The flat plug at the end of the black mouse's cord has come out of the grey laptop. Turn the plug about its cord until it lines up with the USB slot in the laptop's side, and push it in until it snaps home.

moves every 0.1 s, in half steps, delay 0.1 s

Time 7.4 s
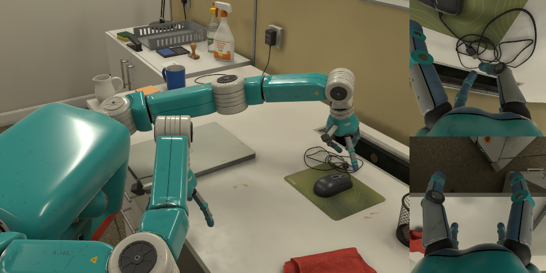C529 R477656431499600500529501596126t500427623i572500623m500572623r428500623e469624364 L590656503523596515403524498009t500511623i596500609m500489623r405500610e509618516

hold
hold
L497494503
hold
hold
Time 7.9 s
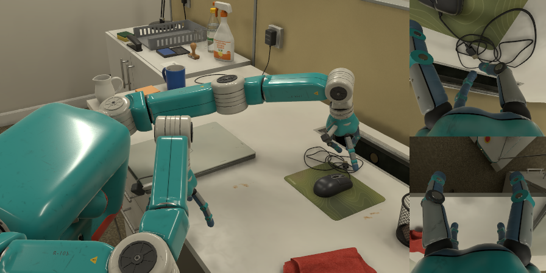C529 R477656431499600500529501596126t500427623i572500623m500572623r428500623e469624364 L590656503523596515403524498010t500512623i596500609m500489623r404500609e509618516

hold
L498502494
L498508488
L499514483500500503500
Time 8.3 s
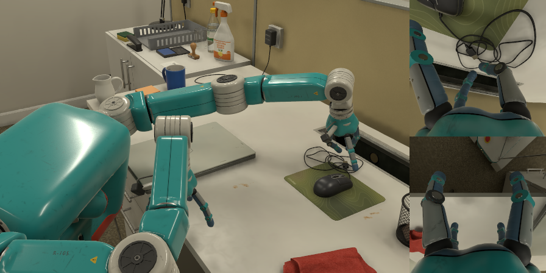C529 R477656431499600500529501596126t500427623i572500623m500572623r428500623e469624364 L590657502523596515403524498010t500512623i596500609m500489623r404500609e510619516

L500518482
L502520483
L502522490
L502520493
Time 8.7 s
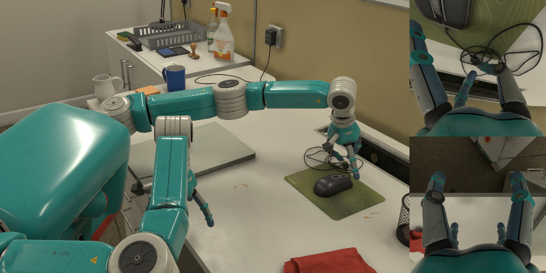C529 R477656431499600500529501596126t500427623i572500623m500572623r428500623e469624364 L591662499522596515403523497010t500512623i596500609m500489623r404500609e510621512

L502516496
L502510499
L501506502
hold
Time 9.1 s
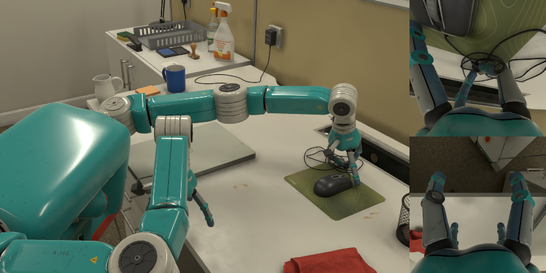C529 R477656431499600500529501596126t500427623i572500623m500572623r428500623e469624364 L591665498522596515403523498009t500511623i596500609m500489623r404500609e510622510

hold
hold
hold
hold
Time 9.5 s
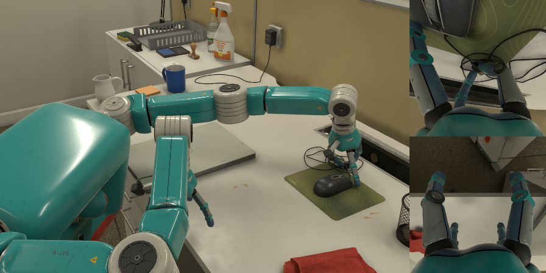C529 R477656431499600500529501596126t500427623i572500623m500572623r428500623e469624364 L591665498522596515403523498010t500511623i596500609m500489623r404500609e510622510

Lm500506499
hold
hold
Lt500492496i499500501m500513492r501500501
Lt500483490i497500503m500524482r504500503
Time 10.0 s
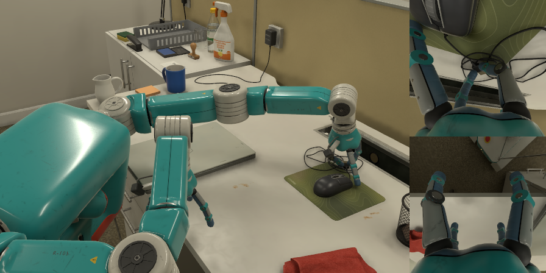C529 R477656431499600500529501596126t500427623i572500623m500572623r428500623e469624364 L591665498522596515403523497008t500512623i596500609m500490624r404500609e510622510

Lt500477484i495500504m500532472r505500504
Li495500504r505500504
Li495500504r505500504
Li495500504r505500504
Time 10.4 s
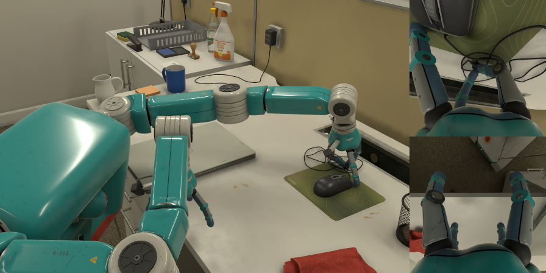C529 R477656431499600500529501596126t500427623i572500623m500572623r428500623e469624364 L591665498522596515403523497003t500508622i591500612m500492623r409500612e510622510

Li494500504r506500504
Li494500504r506500504
Li494500504r506500504
L497498500i494500503r506500503
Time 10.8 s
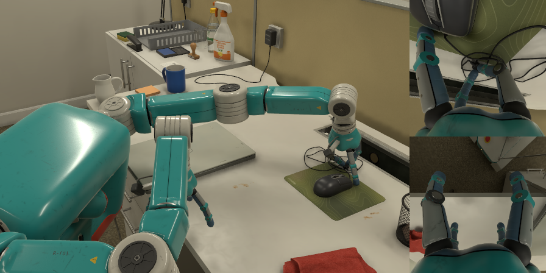C529 R477656431499600500529501596126t500427623i572500623m500572623r428500623e469624364 L591665498522596515403523497003t500508621i586500617m500492623r415500617e510622510

L497494500i494500503r506500503
L496488501i494500503r505500503
L494478499i494500503r505500502
L492466499
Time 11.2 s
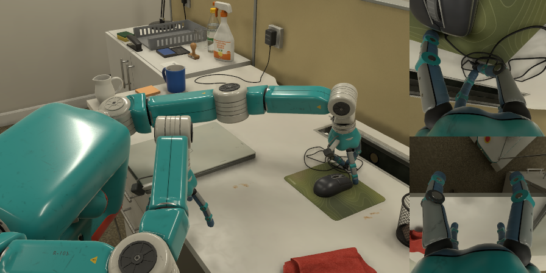C529 R477656431499600500529501596126t500427623i572500623m500572623r428500623e469624364 L591665498522596515403523497003t500508622i580500619m500492623r421500620e510622511

L490462500
L492466499
L493472501
L494480499
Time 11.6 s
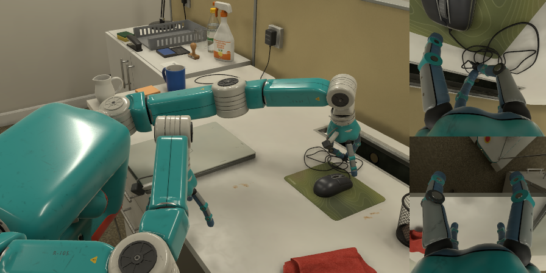C529 R477656431499600500529501596126t500427623i572500623m500572623r428500623e469624364 L589657498522596515403523498003t500508622i576500622m500492623r425500622e510618513

hold
hold
hold
hold
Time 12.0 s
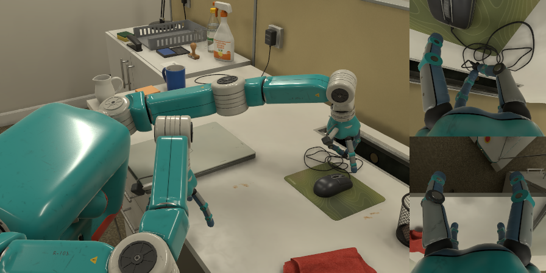C529 R477656431499600500529501596126t500427623i572500623m500572623r428500623e469624364 L589656498522596515403523498003t500508622i576500622m500492623r425500622e510618512

Rt500508500i492500500m500492500r508500500 L488488510500496500500
Rt500512500i488500500m500488500r512500500 L475478520500492500500
Rt500511500i489500500m500489500r511500500 L464472532498480501500
R500496503t500509499i490500499m500490499r510500499 L457470536500468503500
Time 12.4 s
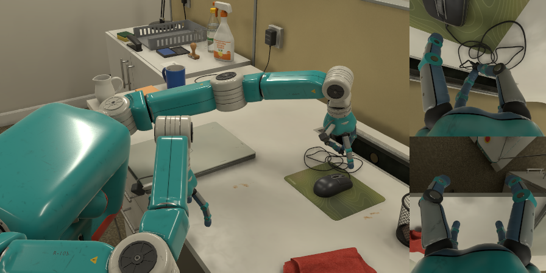C529 R477656431499600500529501596110t500438624i562500624m500562624r438500624e469624364 L585652502521597516403522490003t500508622i576500622m500492623r425500622e509616521

R499496511504508505500t500506500i491500500m500491500r509500500e499490506 L451472541500458503500
R498494523506518511500t500505500i496500500m500496500r504500500e500490510 L446474548498454501500
R497490537510526518500t500501500 L441482551498454501500
R497490547514532523500t500506501i483500499m500483499r517500499 L441488551498454501500
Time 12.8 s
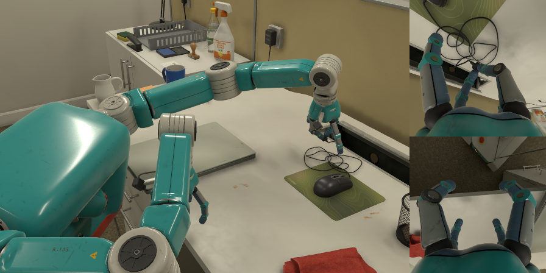C529 R477655436492600504540499592097t500445623i555500623m500555623r445500623e469623366 L574648512513597521411521460003t500508622i576500622m500492623r425500622e505614534

R498488554516540526500t500499500i498500500m500498500r502500500 L441492551498452501500e473490561
R498486557517542527500t500505500i492500500m500492500r508500500 L440494553498452501500e469484560
R498486557519542529500t500500499i506500500m500506500r494500500 L441496551498452501500e462478558
R498488557519542529500 L441498551498454501500e462482555
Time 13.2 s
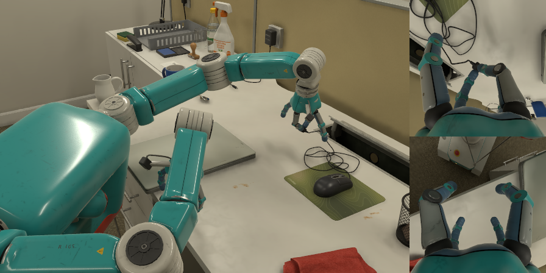C529 R476652448476595522566499575086t500448623i548500624m500548624r452500624e470626372 L561647523505597523430520431003t500508622i576500622m500492623r425500622e498611548

R498488557517544530500 L440496550498454501500
R496486558517544530500 L438496551498452501500
R496488558517542527500 L441498551497452500500
R496488558517542527500i501500500m500501500r499500500 L441496551497454500500
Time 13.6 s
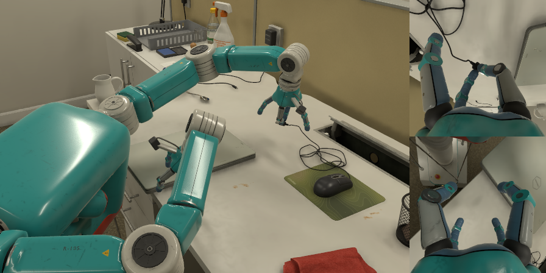C529 R476650461467584542586508551092t500447623i552500623m500552623r448500623e470631376 L548647534496598522458518411003t500508622i576500622m500492623r425500622e489609559

R495488556519544529500 L440496553498454501500
R495488556519544529500 L440496553498454501500
R496488555517542527500 L441496551497454500500
R496488558517542527500 L441498551497454500500
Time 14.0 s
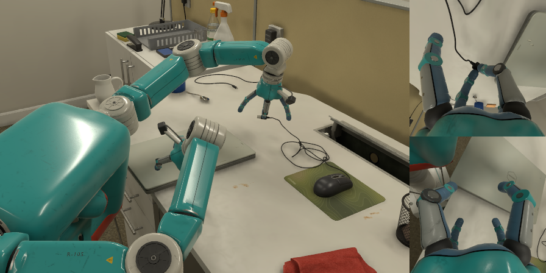C529 R475648474468571563595522523092t500447623i552500623m500552623r448500623e470637378 L536647545489598517490516402003t500508622i576500622m500492623r425500622e478609570

R495488556519544529500 L441498551497452500500
R493488558517544530500 L441500551499454498500
R493490558517542530500 L444500549499456498500
R493494558517542527500e498514507 L447502546497460500500
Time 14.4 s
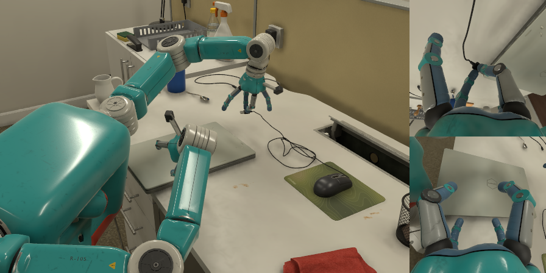C529 R475645487478555580591541497092t500447623i552500623m500552623r448500623e469643380 L523648556485598511524515404003t500508622i576500622m500492623r425500622e465608577

R492502559517544527500 L455504540498466501500
R489508559517544527500 L463504531500472500500
R488514551517540527500 L472504523500480500500
R489518546515534524500 L478502518500488500500
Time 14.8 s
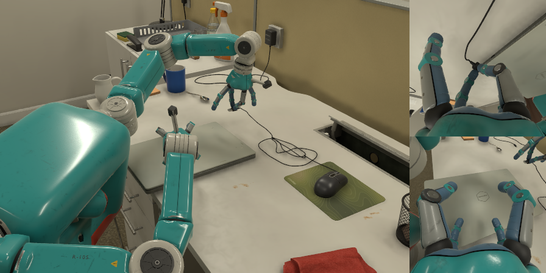C529 R473647499495541591577560477092t500447623i553500623m500552623r448500623e469646382 L515649563483598507544514411003t500508622i576500622m500492623r425500622e456607581

R486520543510520515500 L488500510
R488520541502508506500
R491518533
R494512524
